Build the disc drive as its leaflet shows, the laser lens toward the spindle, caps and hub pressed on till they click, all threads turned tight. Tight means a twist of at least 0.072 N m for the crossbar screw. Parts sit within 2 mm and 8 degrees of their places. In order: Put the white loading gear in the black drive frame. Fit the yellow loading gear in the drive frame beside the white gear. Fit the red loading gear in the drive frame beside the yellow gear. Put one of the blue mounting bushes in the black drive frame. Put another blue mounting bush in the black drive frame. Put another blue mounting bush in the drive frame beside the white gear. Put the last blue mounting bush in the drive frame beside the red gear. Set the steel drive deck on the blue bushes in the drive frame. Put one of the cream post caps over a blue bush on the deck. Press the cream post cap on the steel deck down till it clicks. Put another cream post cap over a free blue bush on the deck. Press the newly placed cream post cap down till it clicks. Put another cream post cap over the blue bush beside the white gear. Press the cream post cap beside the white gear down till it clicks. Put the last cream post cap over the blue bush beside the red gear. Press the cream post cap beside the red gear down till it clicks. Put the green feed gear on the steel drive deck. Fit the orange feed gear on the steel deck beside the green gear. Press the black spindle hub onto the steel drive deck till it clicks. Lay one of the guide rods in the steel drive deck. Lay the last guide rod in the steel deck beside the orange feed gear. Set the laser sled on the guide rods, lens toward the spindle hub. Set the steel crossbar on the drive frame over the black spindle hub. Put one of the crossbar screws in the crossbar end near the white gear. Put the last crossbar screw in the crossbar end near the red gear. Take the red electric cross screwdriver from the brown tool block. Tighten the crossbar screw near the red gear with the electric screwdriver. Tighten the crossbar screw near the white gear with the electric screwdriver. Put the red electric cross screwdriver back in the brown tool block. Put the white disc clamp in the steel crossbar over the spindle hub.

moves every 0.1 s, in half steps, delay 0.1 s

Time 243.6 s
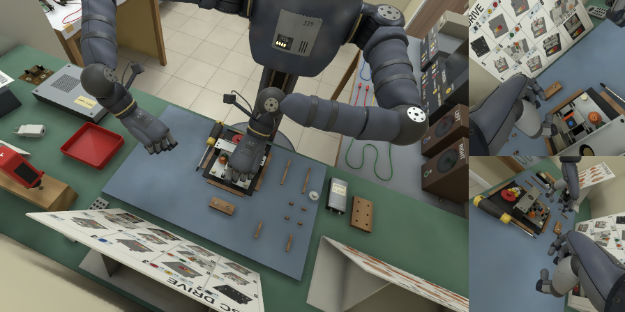C557 R461650350500600500591500459017t517525607i517570608m506543574r490540566l479539560e427581432 L516656333499600500547501588014t517474607i517433608m506456574r490460566l478461559e609604342

L493516465500508500500t500501498i501508497m500500498r500500498l501500499e500500500
L494514467500508500500t500499500i500501500m501500500r500500501l501500500
L496514466500508500500t501497500m500500501r500500501
L496516466500508500500t500500501i500499501r500500501l500500501
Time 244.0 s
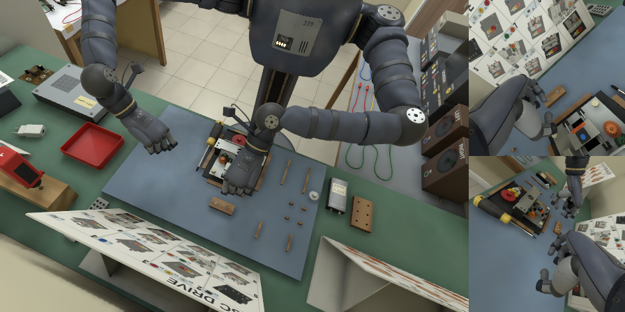C557 R461650350500600500591500459017t517525607i517570608m506543574r490540566l479539560e427581432 L514659325499600500552500585009t517472606i518439606m506456573r490460565l479461559e609605343

L494518467498508500500t501495498i501506498m500500498r500500498l500500499
L494518469498508500500t500499500i500499500m500500501r499500500l500500501
L495518472500506500500i499498501m500500501
L496518478500506500500m500500501r500500501l500500501
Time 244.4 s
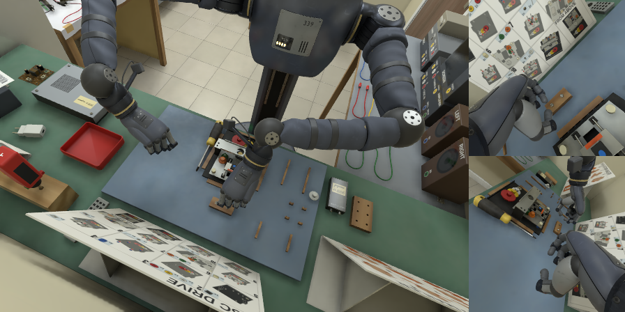C557 R461650350500600500591500459017t517525607i517570608m506543574r490540566l479539560e427581432 L513663318499600500557501582005t518469605i519440606m506457573r490460565l479461559e609607343

L497518482500506500500
L497518486500504500500
L498518492500502500500
L499516496
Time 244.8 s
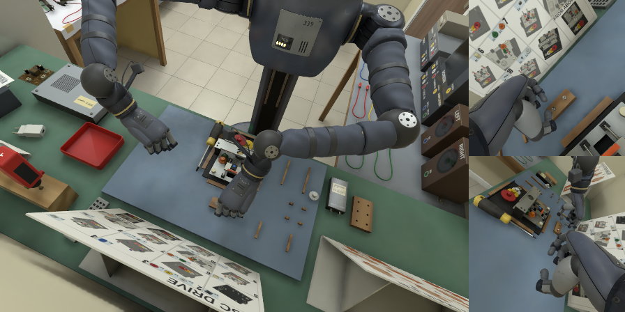C557 R461650350500600500591500459017t517525607i517570608m506543574r490540566l479539560e427581432 L512667313500600500561500580008t518470606i518437608m506456574r490460566l479461560e607609343

L502514498
L502510500
hold
hold
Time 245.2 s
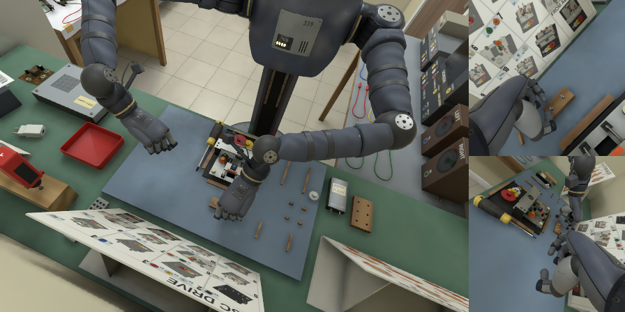C557 R461650350500600500591500459017t517525607i517570608m506543574r490540566l479539560e427581432 L512670313500600500561500579008t518470606i518437608m506457574r490460566l479461560e607611344

hold
L498506502
L496512503e496498501
L496512503
L500506500
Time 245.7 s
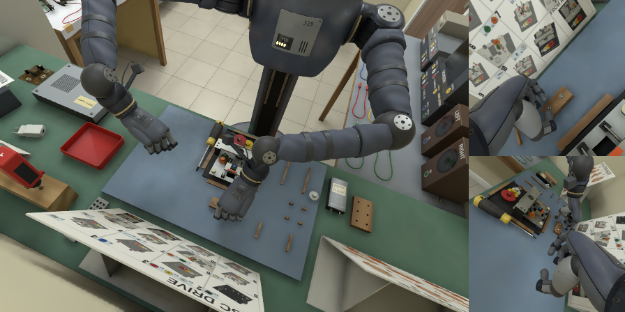C557 R461650350500600500591500459017t517525607i517570608m506543574r490540566l479539560e427581432 L512672313500600500561500579008t518470606i518437608m506457574r490460566l479461560e607611344

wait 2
L500500500
hold
Lt500496500i501504500
Lt500495500i501505500
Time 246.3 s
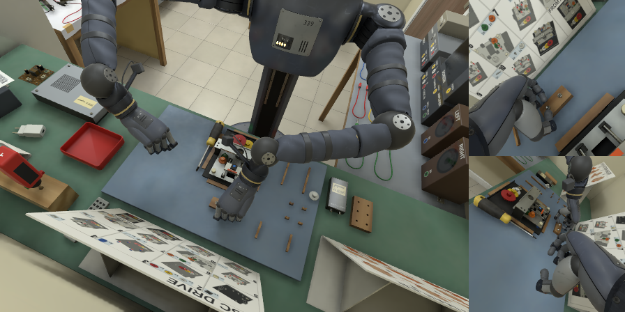C557 R461650350500600500591500459017t517525607i517570608m506543574r490540566l479539560e427581432 L512673313500600500561500579008t518470606i518437608m506457574r490460566l479461560e606611344

Li501505500
Li500505500
Li500505500
Lt500498500i500505500
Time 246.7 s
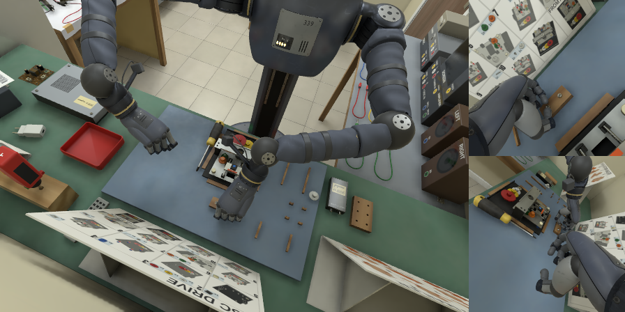C557 R461650350500600500591500459017t517525607i517570608m506543574r490540566l479539560e427581432 L512673313500600500561500579001t518465606i519442608m506457574r490460566l479461560e606611344

Lt500503500i501505499
Lt500500499i500502498l500500499
Lt501497498i501503497m500500498r500500497l500500498
Li500501499m500500497l501500497
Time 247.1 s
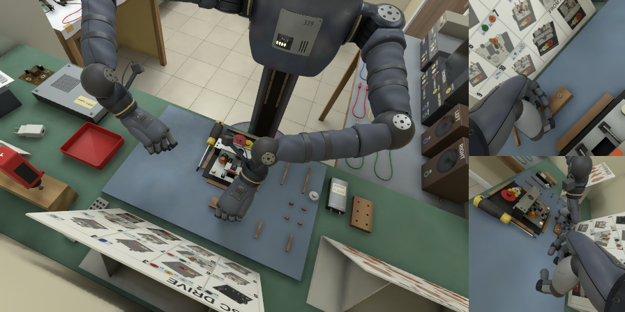C557 R461650350500600500591500459017t517525607i517570608m506543574r490540566l479539560e427581432 L512672313500600500561500579000t517466606i519447608m506457574r490460566l478461560e606611344

Lt501495498i501503499m500500497r500500497
Lm500500497r500500497l501499497
Lt500497499i500503499m500500497r500500497
Lm500500497r500500497l500500498
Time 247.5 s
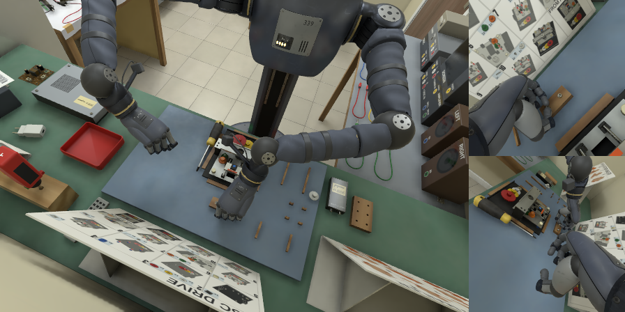C557 R461650350500600500591500459017t517525607i517570608m506543574r490540566l479539560e427581432 L512672313500600500561500579000t518465606i519446608m506457571r490460563l479461556e606611344

Lm500500497r500499498l500499498
hold
hold
L500496500
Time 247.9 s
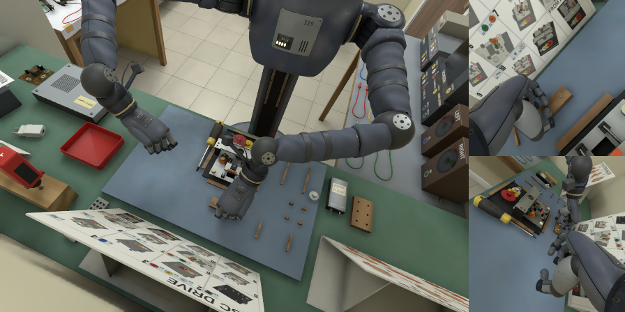C557 R461650350500600500591500459017t517525607i517570608m506543574r490540566l479539560e427581432 L512672313500600500561500579000t518465606i519446608m507456567r490459560l479459554e606611344

L500492500
L500488500
L500484500
L500482500
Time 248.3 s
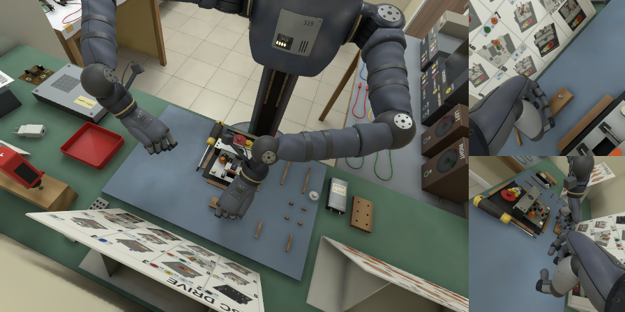C557 R461650350500600500591500459017t517525607i517570608m506543574r490540566l479539560e427581432 L512671313500600500561500579000t518465606i519446608m507456567r490459560l479459554e606610344

L502480500500502500500
L502464502500512500500
L505446505500524500500
L517436527500540500500
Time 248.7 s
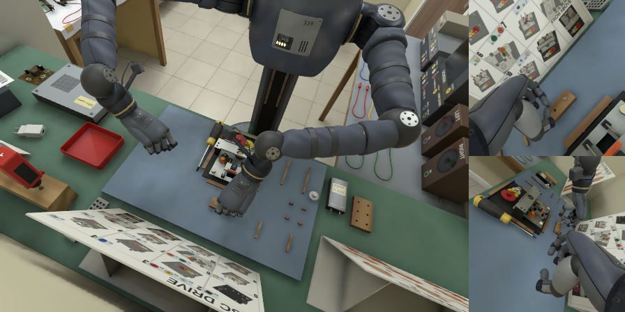C557 R461650350500600500591500459017t517525607i517570608m506543574r490540566l479539560e427581432 L512664313500600500566500575000t518465606i519446608m507456567r490459560l479459554e608608343

L534440552500554500500
L550458570500560500500t500496498m500499499r500499499e580472501
L558480580502562500500l500500499
L559494584502564500500t501495498i501504498m500499498r499499498
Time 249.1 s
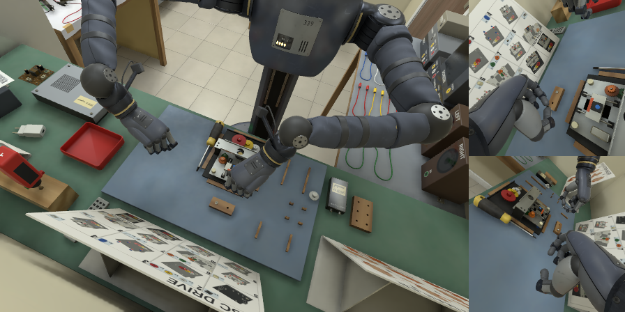C557 R461650350500600500591500459017t517525607i517570608m506543574r490540566l479539560e427581432 L520653325500600499590500544000t517465606i519446608m507456566r490459559l479459554e620601342

L557502587502564500500t501494497i501505497m500500498r499499498l500500498
L557510583502560500500t501493497m500500498l500499498
L551516576502554500500t501493496i501506496m500500498r500499498
L536524552502536500500
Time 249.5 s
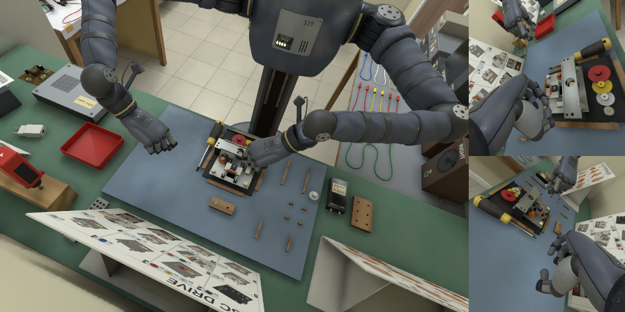C557 R461650350500600500591500459017t517525607i517570608m506543574r490540566l479539560e427581432 L533654343500600499600500500000t518465606i519446608m507455564r490458557l478458551e635602345

L520532529502518500500e518512507
L507524513t500494497i501505497
Lt500496498i500503498
Lt500497499m500500501r500500501l501501501
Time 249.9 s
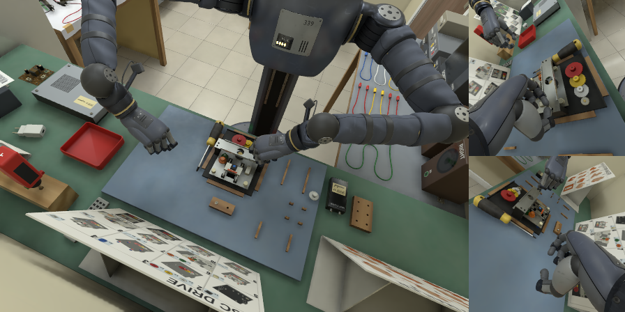C557 R461650350500600500591500459017t517525607i517570608m506543574r490540566l479539560e427581432 L537659349500600500599500487000t518465606i519446608m507455563r490457556l478458551e640605347

Lm500500502
L502500500500500502500i501503499r500501502l501501502
L504502499500500512500m500500502
L504502499502500520500
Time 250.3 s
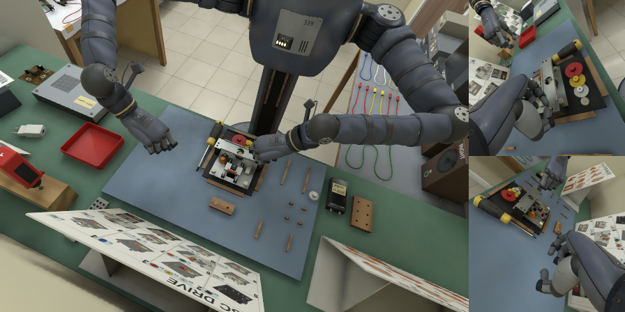C557 R461650350500600500591500459017t517525607i517570608m506543574r490540566l479539560e427581432 L537659349498600500599502487000t518465606i519446608m507455565r490458558l479459552e640605347

L502504500501500516500
hold
L500504502
hold
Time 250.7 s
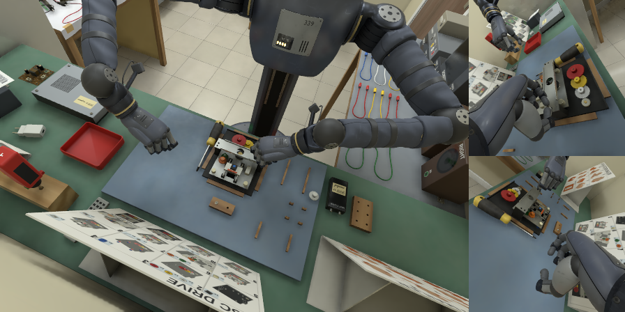C557 R461650350500600500591500459017t517525607i517570608m506543574r490540566l479539560e427581432 L537659348489599501599511487000t518465606i519446608m507455566r490458558l479459553e644608349

L500502500
hold
hold
hold
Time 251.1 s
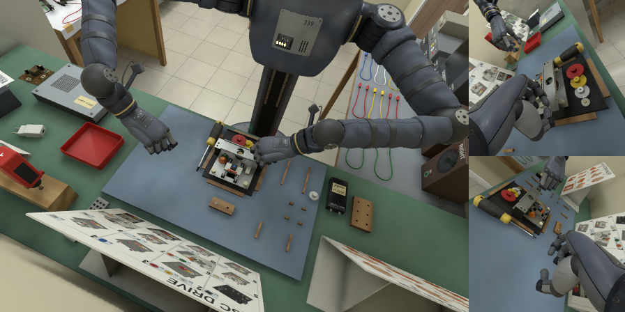C557 R461650350500600500591500459017t517525607i517570608m506543574r490540566l479539560e427581432 L537660348489599501599511487000t518465606i519446608m507455566r490458558l479459553e644609349

L498500500
hold
hold
L500502500
L500504502
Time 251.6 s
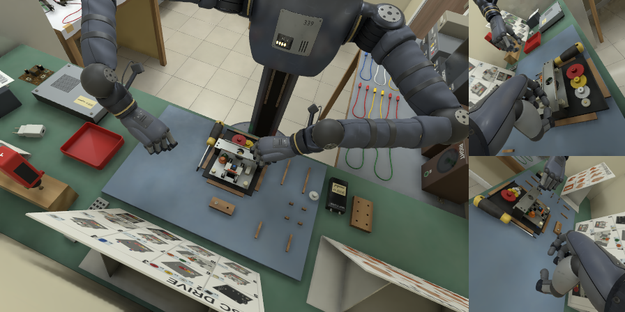C557 R461650350500600500591500459017t517525607i517570608m506543574r490540566l479539560e427581432 L537660348489599501599511487000t518465606i519446608m507455566r490458558l479459553e644609349

hold
hold
L500500500
hold
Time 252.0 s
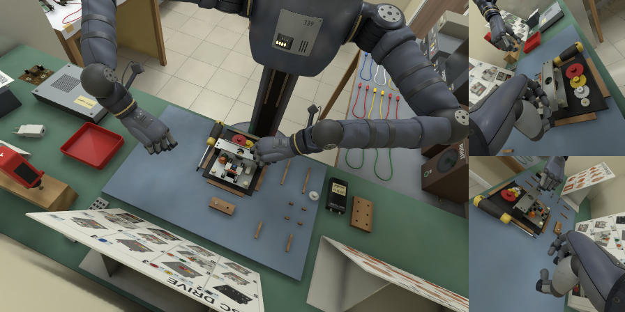C557 R461650350500600500591500459017t517525607i517570608m506543574r490540566l479539560e427581432 L537661349489599501599511487000t517465606i519446608m507455566r490458558l479459553e644609349

hold
Lt501498499i500501499
Lt499500500i500501500
Lt500502500i500498500
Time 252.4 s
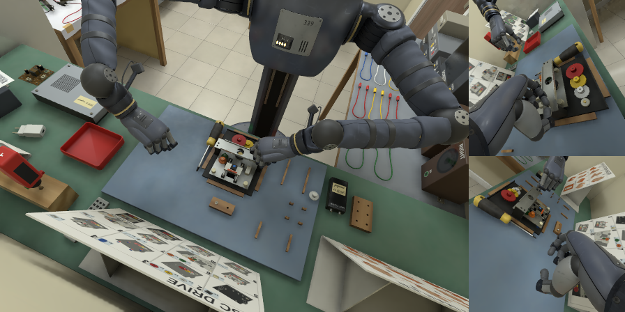C557 R461650350500600500591500459017t517525607i517570608m506543574r490540566l479539560e427581432 L537661349489599501599511487000t518465606i519446608m507455566r490458558l479459553e644609349

Lt500503500i500497500
Lt500505500i499493500m500500501r500500501l500500501
Lt500506501i499490500m500501504r500500502l500500503
Lt500503500m500500506
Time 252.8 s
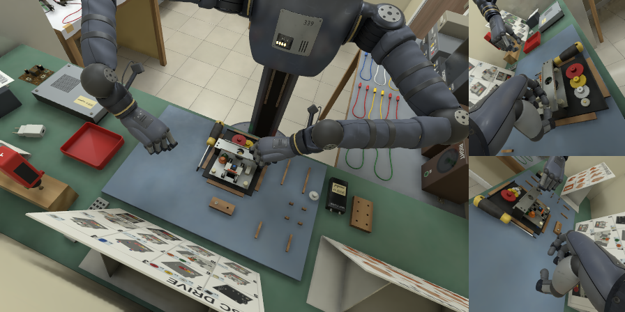C557 R461650350500600500591500459017t517525607i517570608m506543574r490540566l479539560e427581432 L537661349489599501599511487003t517468606i519443608m507455566r490458559l479459553e644609349

Li499496499m500500506r500500502l500500503
Lm500500504r500500502
Lm500501503l500500502
L500494500r500500502
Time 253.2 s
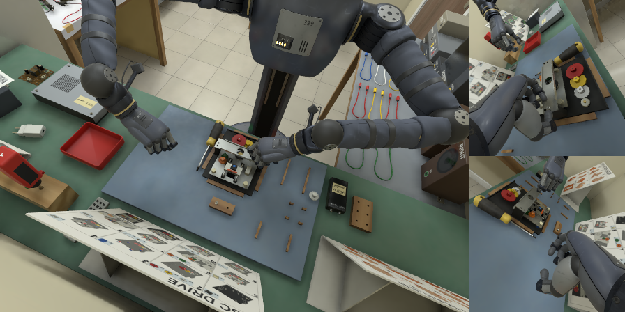C557 R461650350500600500591500459017t517525607i517570608m506543574r490540566l479539560e427581432 L537661349489599501599511487010t517471606i518435608m507456572r490458561l478459556e644609349

L500482500r500500502
L493472493500498500500r500500502l500501501
L477468478502496498500
L458474459502492498500r500501501
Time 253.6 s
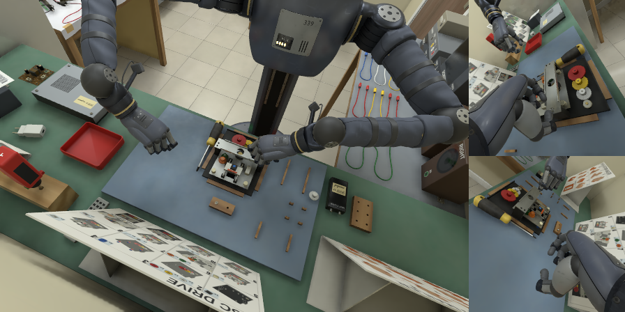C557 R461650350500600500591500459017t517525607i517570608m506543574r490540566l479539560e427581432 L536657348489599501599511487009t517471606i518435608m507457574r490458564l478460558e644607348

L437484439501488496500r500501501l501500501
L425494427501486494500l501500501e414486476
L422498423501484494500r500501501
L422504423499484494500l500501501
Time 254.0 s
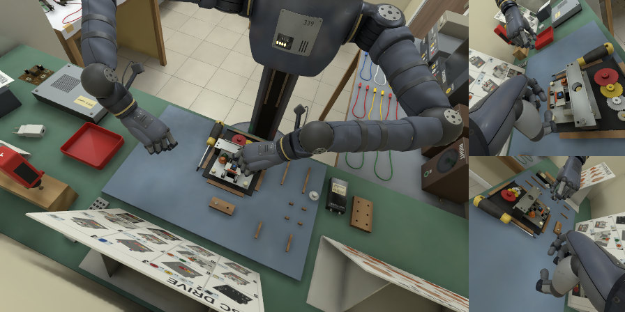C557 R461650350500600500591500459017t517525607i517570608m506543574r490540566l479539560e427581432 L523653336492600502600508495009t517471606i518435608m507457574r490459565l479460559e629605344

L425514425499484494500
L434534433499484494500
L450560451497484494500
L470572471497488494500e449524508
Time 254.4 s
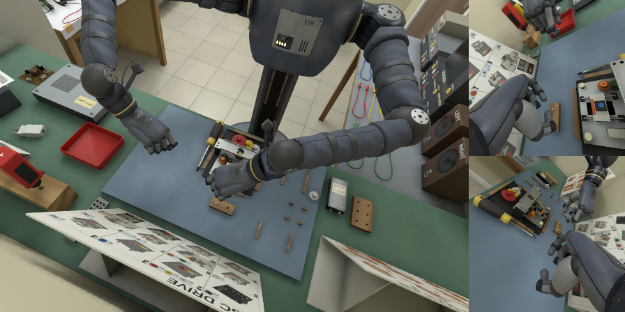C557 R461650350500600500591500459017t517525607i517570608m506543574r490540566l479539560e427581432 L507657320497600502600503507009t517471606i518435608m507457574r490460566l478461560e609606343

L490564488e477520506
L499544496498496500500e495518505
L502520500
hold
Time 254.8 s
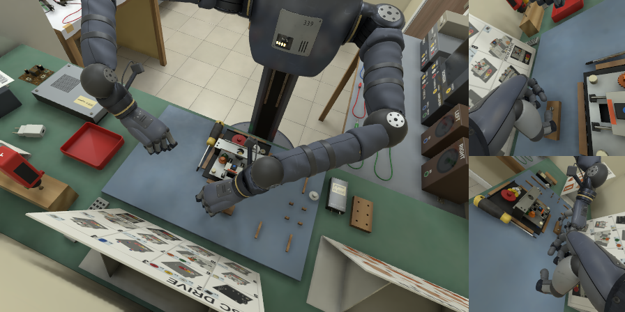C557 R461650350500600500591500459017t517525607i517570608m506543574r490540566l479539560e427581432 L503670317500600501599500513009t517471606i518435608m507457574r490460566l478461560e601611344

hold
hold
L502508500500502500500
L502514500500502498500
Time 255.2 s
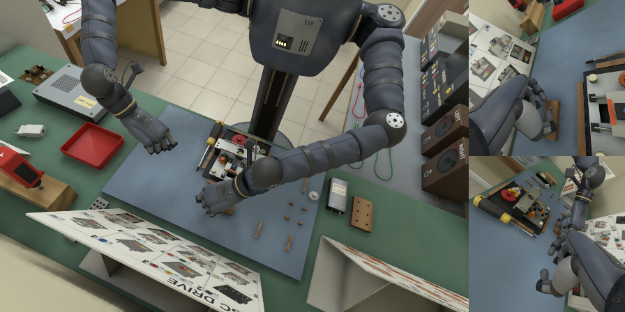C557 R461650350500600500591500459017t517525607i517570608m506543574r490540566l479539560e427581432 L503670317500600500599500514009t517471606i518435608m507457574r490460566l478461560e602611344

L500512502
L498506502
hold
hold
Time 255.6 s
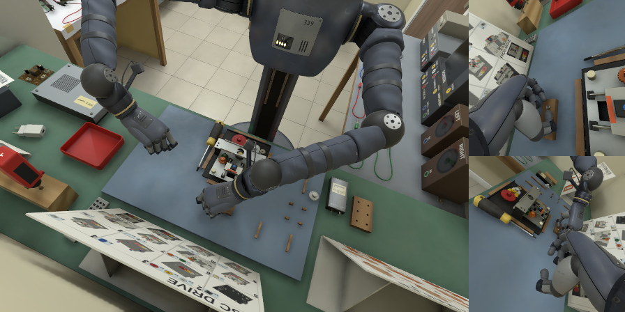C557 R461650350500600500591500459017t517525607i517570608m506543574r490540566l479539560e427581432 L503673317500600500599500513009t517471606i518435607m507457574r490460566l478461560e601612345

hold
Lt500495500i500504500
hold
Li500505500
Li500505500
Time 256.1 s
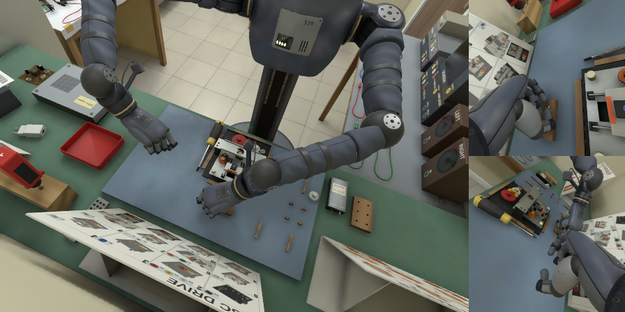C557 R461650350500600500591500459017t517525607i517570608m506543574r490540566l479539560e427581432 L503673317500600500599500513004t517467606i518439607m507457574r490460566l478461560e601612345

Lt500499500
Lt500499500i500505500
Lt500498500i500505500
Lt500497500
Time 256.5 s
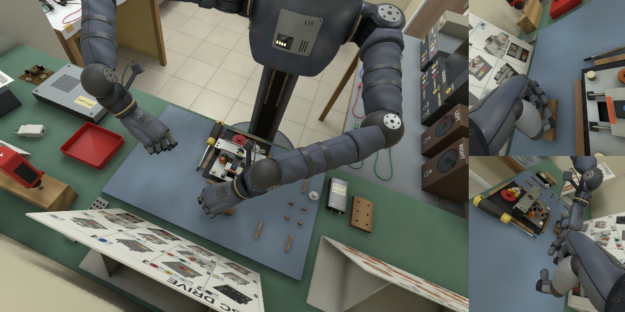C557 R461650350500600500591500459017t517525607i517570608m506543574r490540566l479539560e427581432 L503673317500600500599500513000t517465606i519444608m507457574r490460566l478461560e601612345

Lt500501500i500501500
Lt501498498i501502498m500500499l501500499
Lt501497498i501503498m500500497r500500498l501500497
Lt501496498i501504498r500500497
Lm500500497r500500497l500500497
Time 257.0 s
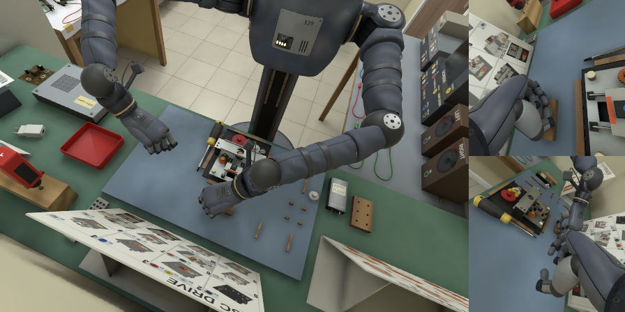C557 R461650350500600500591500459017t517525607i517570608m506543574r490540566l479539560e427581432 L503673317500600500599500513000t518465606i519445607m507457573r490460565l479461559e601612345

Lt500496498m500500497r500500497l500500498
Lt500495498i500505498m500500497r500500497l500500498
Lt500494497m500500497r500500497l501499498
Li501506497m500500497l501499498
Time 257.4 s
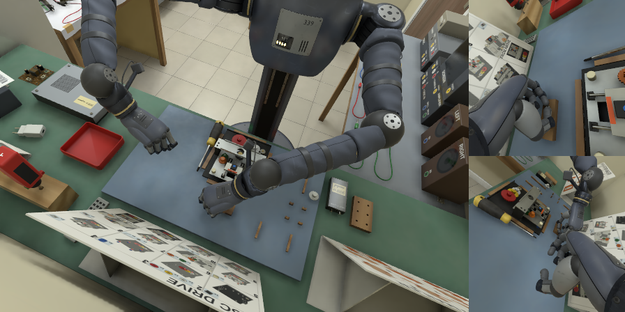C557 R461650350500600500591500459017t517525607i517570608m506543574r490540566l479539560e427581432 L503673317500600500599500513000t518465606i519445608m507457569r490460561l479461556e601612345

Lt501493496i502507496m500500497r500499498l501499498
hold
Lt501493497i501507496m500499498r500499498l500499498
hold
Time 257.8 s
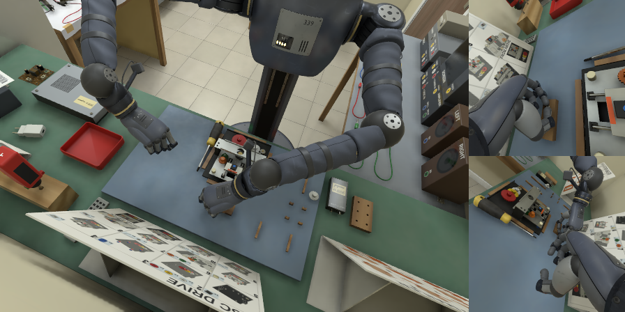C557 R461650350500600500591500459017t517525607i517570608m506543574r490540566l479539560e427581432 L503673317500600500599500513000t518464606i520446608m507457565r490459559l479460553e601612345

L500500500
L500496500m500499498r499499499l499499499
L500490500
L500486500
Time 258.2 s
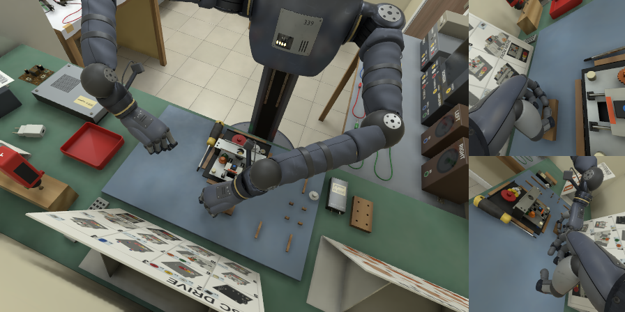C557 R461650350500600500591500459017t517525607i517570608m506543574r490540566l479539560e427581432 L503672317501600500599499513000t518465606i519446608m507456564r490459557l479459552e601612345

L500484500r500499499
L500482500t500495497i501505497
L500470500500504500500t500496498i500503498m500500501l501500500
L500452502500512500500m500500502r500500501l501501501
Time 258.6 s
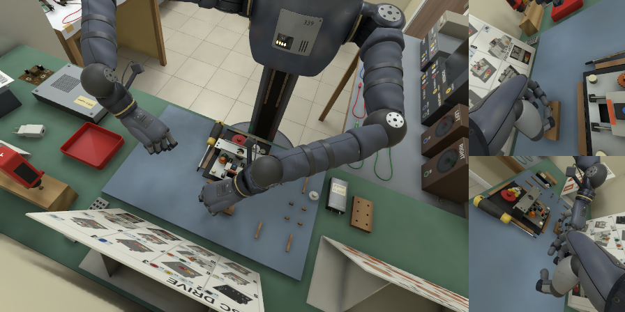C557 R461650350500600500591500459017t517525607i517570608m506543574r490540566l479539560e427581432 L503669317500600500599500513000t518465607i519446608m507455563r490458556l478458551e601610344

L502438520500524500500m500501502
L500436551500536500500m500501502r500500502
L499450580500544500500e509478496
L498472598500546500500i501504498
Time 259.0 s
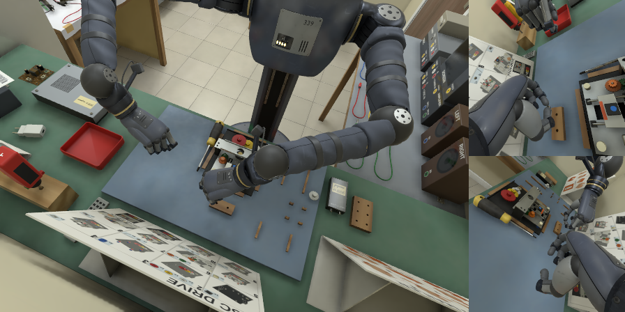C557 R461650350500600500591500459017t517525607i517570608m506543574r490540566l479539560e427581432 L503657322500600500600500496000t518465606i519446608m507456565r490458558l478459552e602606343

L498490606500546500500t501495498m500499500r500500499
L496498609502548500500t501494497i501505497m500499499l500499499
L496504605502546500500i501506497m500499498r500499498
L497510600502544500500t500493496e480508504
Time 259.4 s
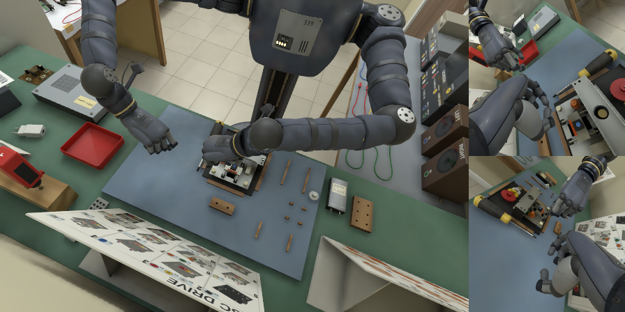C557 R461650350500600500591500459017t517525607i517570608m506543574r490540566l479539560e427581432 L503653344500600499592500461000t518465607i519446608m507455565r490458558l478459552e602606343

L499518582500534500500i501507496e480508504
L499528549500518500500
L500528522t501494497i501506497
L501516506t501496498i501504498
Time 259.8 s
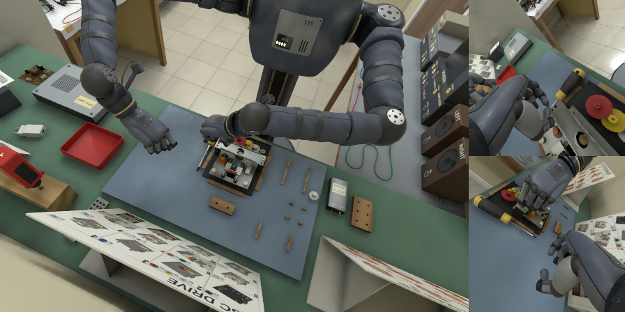C557 R461650350500600499591500459017t517525607i517570608m506543574r490540566l479539560e427581432 L503657361500600499580499440000t518465607i519446608m507455563r490457556l478458551e599609344

L500504500500500500500t500497498i500503498m500500501r500501500
Li501503498r500501501l501501501
L500498500m500501502
Lr500500501l501501502
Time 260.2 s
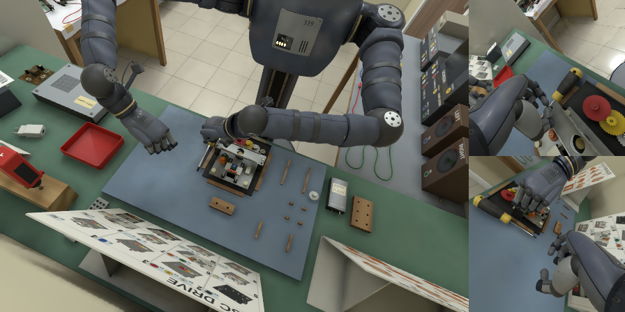C557 R461650350500600500591500459017t517525607i517570608m506543574r490540566l479539560e427581432 L503659362500600499579499439000t518465606i519446608m507455564r490458557l478458551e599610345

hold
L502498500
hold
hold
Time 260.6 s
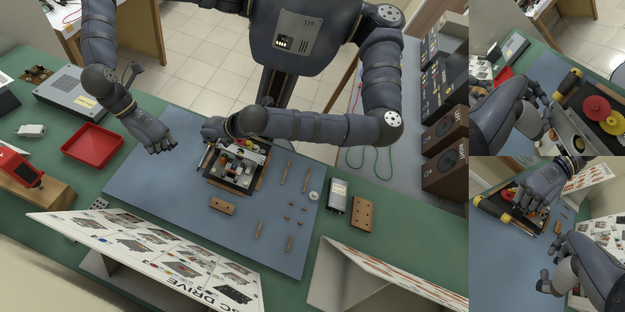C557 R461650350500600500591500459017t517525607i517570608m506543574r490540566l479539560e427581432 L503659362500600499579500439000t517465606i519446608m507456565r490458558l479459553e599610345

hold
L500502502
L498502502
L498504502
L500504502
hold
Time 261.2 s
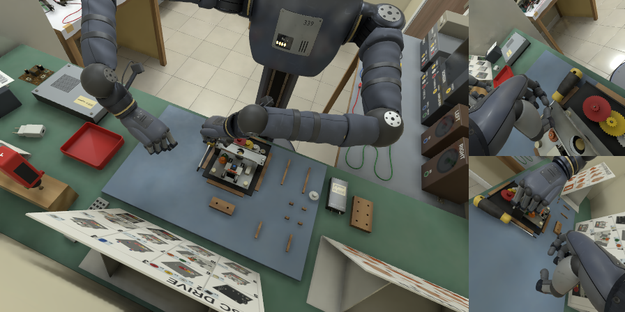C557 R461650350500600500591500459017t517525607i517570608m506543574r490540566l479539560e427581432 L503659363500600499579500439000t517465606i519446608m507456565r490458558l479459553e599610345

L500502500
L500502500
hold
hold
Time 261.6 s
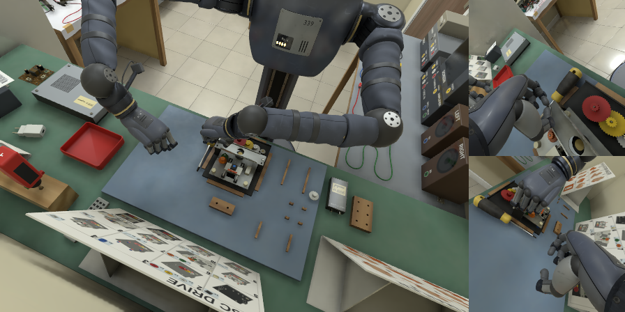C557 R461650350500600500591500459017t517525607i517570608m506543574r490540566l479539560e427581432 L503660363500600499579500439000t517465606i519446608m507456565r490458558l479459553e599611345

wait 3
L502500502
hold
L500502500
L500504500
hold
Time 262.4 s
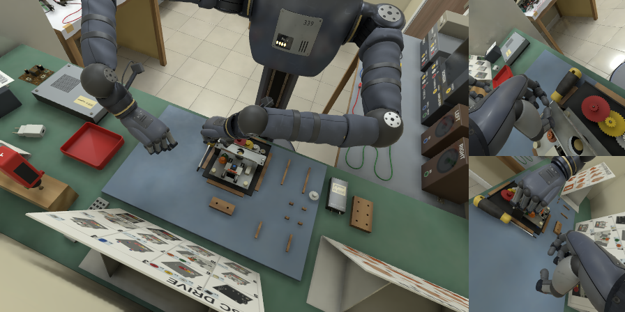C557 R461650350500600500591500459017t517525607i517570608m506543574r490540566l479539560e427581432 L503660363500600499580500439000t517465606i519446608m507456565r490458558l479459553e599611345

hold
hold
hold
R500478500500504500500 Lt501497499i500502499
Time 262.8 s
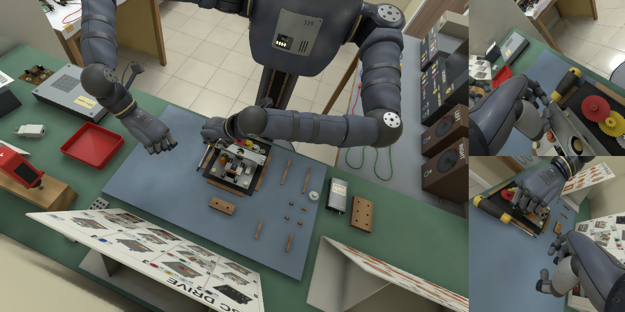C557 R461650350500600500591500459017t517525607i517570608m506543574r490540566l479539560e427581432 L503661363500600499579500439000t517465606i519446608m507456565r490458558l479459553e599611345

R500454500500514500500 L500498500t500499500i500501500
R500428500500532500500 L500488502t500501500i500499500
R502410502500548500500e493482546 L500474502t500503500i500498500
R502396502500556500500 L500456502t500504501i500496500
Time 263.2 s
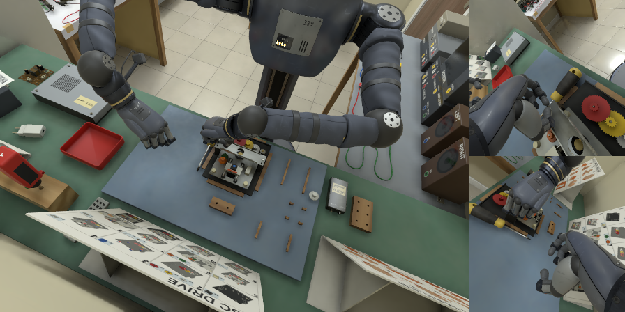C557 R461641350500600500586500448017t517525607i517570608m506543574r490540566l479539560e427578436 L503660363500600499580500439000t518465607i519446608m507456565r490458558l479459553e599610345

R500392502500560500500 L500440500500496500500t500507501i499490500m500500503r500501502l500500502
R502392500500562500500 L502420500500482500500t500504500m500500506r500501504l500501504
R506398501502558500500e515442526 L502410500500470500500i499494500m499500506r500500504e515436491
R515428503502540500500e530410519 L500428500500474500500m499500505r500500503l500501504
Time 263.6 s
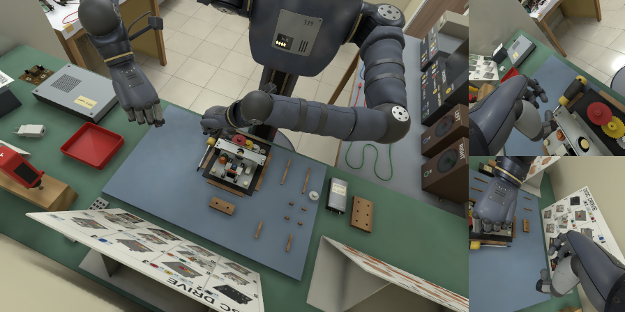C557 R461618350500600499555499416017t517525607i517570608m506543574r490540566l479539560e426572446 L503647363500600499583499444009t518471607i518437608m507456568r490458560l479460555e600604343

R507458507500522500500e539404521 L500456500502484500500m500500503r500500502
R497480505500512500500e527440515 L500470500502488500500m500500502r500500502
Re511480506 L500472500500488500500
L498472500500488500500m500500501r500500502
